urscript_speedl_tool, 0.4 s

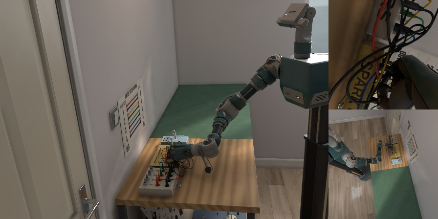R -11 790 1479, -38 37 85, -92 -3 -40, 0, tips 16 36 106, 19 55 108, 6 44 65, -10 42 58, -22 40 52. Base. Camera 851, -3 34 94, 100 8 0

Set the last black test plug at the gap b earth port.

speedl(in_tool([-0.024, -0.001, -0.005, 0.00, 0.01, 0.00]), a=5)
rq_move(239)
set_thumb([0.001, -0.021, 0.009])
set_index([-0.003, 0.026, 0.007])
set_middle([0.000, 0.000, 0.007])
set_ring([0.000, -0.004, 0.012])
set_little([0.000, 0.002, 0.010])
set_base([0.000, 0.000, 0.000])
